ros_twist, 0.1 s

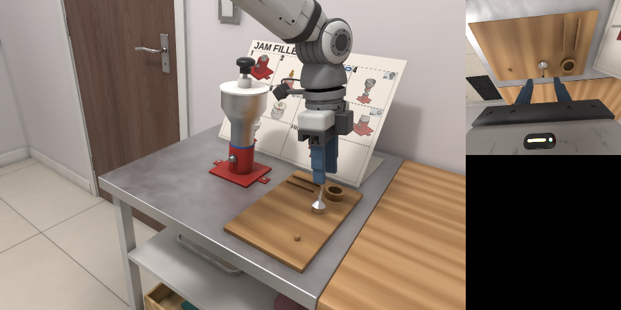R 757 65 951, 11 -15 -98, 79 61 -1, 42. Camera 455 -395 1241, 24 86 -45, 97 -25 3

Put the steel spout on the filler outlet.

twist: {linear: {x: 0.005, y: 0.003, z: -0.011}, angular: {x: -0.06, y: 0.07, z: 0.02}}
gripper: {position: 0.042}
